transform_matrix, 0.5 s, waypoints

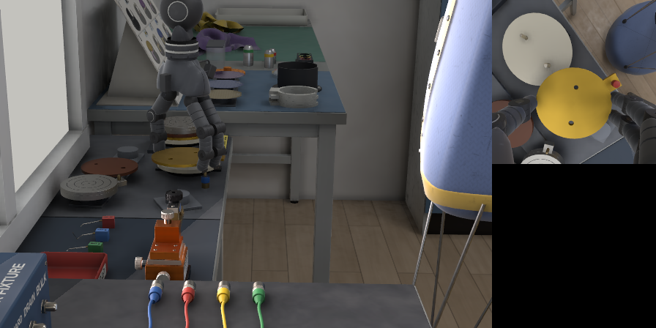R 607 -49 70, 0 0 -100, -86 51 0, 110, tips 0 -68 177, 15 64 178, -15 65 178. Camera 200 1361 512, 19 -93 -30, -98 -20 1
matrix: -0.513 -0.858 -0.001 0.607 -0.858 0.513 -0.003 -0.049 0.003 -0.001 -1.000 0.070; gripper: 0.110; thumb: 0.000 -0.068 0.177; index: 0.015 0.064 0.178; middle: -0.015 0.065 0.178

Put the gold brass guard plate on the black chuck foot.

matrix: 0.166 -0.986 -0.004 0.623 -0.986 -0.166 -0.011 -0.144 0.010 0.006 -1.000 0.067; gripper: 0.095; thumb: 0.000 -0.044 0.177; index: 0.015 0.046 0.178; middle: -0.015 0.044 0.178
